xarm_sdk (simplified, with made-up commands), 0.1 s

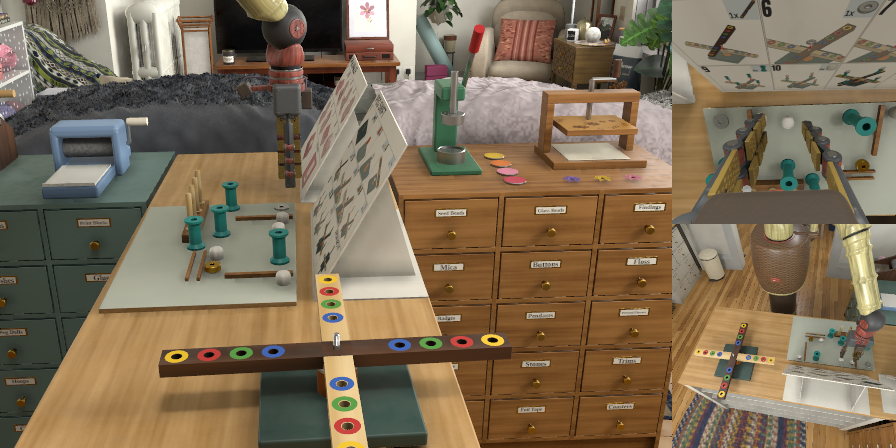R 616 447 133, 0 -1 -100, 3 -100 1, 48. Base. Camera 659 -956 574, 3 93 -37, 100 -4 -1
arm.set_servo_cartesian([615.8, 446.7, 133.0, 179.7, -0.1, 1.6])
arm.set_gripper_position(311)
base.move(0.0, 0.0, 0.0)

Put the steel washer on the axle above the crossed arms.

arm.set_servo_cartesian([605.7, 503.5, 130.7, 180.1, -0.2, 1.6])
base.move(-0.1, 0.0, 0.0)
